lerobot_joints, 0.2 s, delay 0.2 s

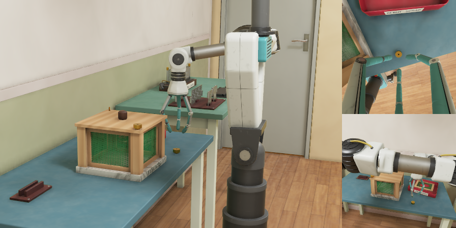R joints 117 95 -126 109 -96 80 -25, 358 -470 861, 0 0 -100, -77 -64 0, 47, tips 0 -30 199, 26 15 199, -26 15 199. Torso joints 355. Base. Camera -210 1549 1407, 28 -93 -22, -96 -29 2
{"j1.pos": 117.0, "j2.pos": 95.4, "j3.pos": -126.4, "j4.pos": 109.1, "j5.pos": -96.3, "j6.pos": 80.0, "j7.pos": -24.7, "grip.pos": 27, "thumb_x.pos": 0.0, "thumb_y.pos": -30.0, "thumb_z.pos": 198.9, "index_x.pos": 26.3, "index_y.pos": 14.9, "index_z.pos": 199.2, "middle_x.pos": -25.7, "middle_y.pos": 15.3, "middle_z.pos": 199.5, "t1.pos": 355.2, "forward.pos": 0.0, "left.pos": 0.0, "turn_left.pos": 0.0}

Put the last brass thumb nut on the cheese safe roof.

{"j1.pos": 114.6, "j2.pos": 94.6, "j3.pos": -128.0, "j4.pos": 108.2, "j5.pos": -97.0, "j6.pos": 75.5, "j7.pos": -26.7, "grip.pos": 27, "thumb_x.pos": 0.0, "thumb_y.pos": -30.2, "thumb_z.pos": 198.9, "index_x.pos": 26.5, "index_y.pos": 15.1, "index_z.pos": 199.2, "middle_x.pos": -26.0, "middle_y.pos": 15.4, "middle_z.pos": 199.6, "t1.pos": 355.2, "forward.pos": 0.1, "left.pos": 0.1, "turn_left.pos": 0.0}
